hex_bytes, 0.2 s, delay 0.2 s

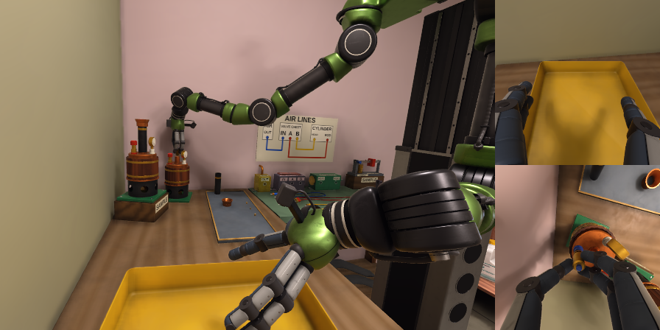R -311 147 1091, 0 100 -1, 54 -1 -84, 5, tips 0 -13 144, 12 13 146, -12 6 145. L 3 212 293, -81 57 -9, -9 3 100, 126, tips 0 75 145, 12 -74 147, -12 -74 147. Base. Camera 361, 1 18 98, 100 -6 0

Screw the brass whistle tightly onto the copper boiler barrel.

8117FE7EF7FB7FDACEFFF8007C181880083681280082A812800800800800800800000800800800800800800800800800800800800
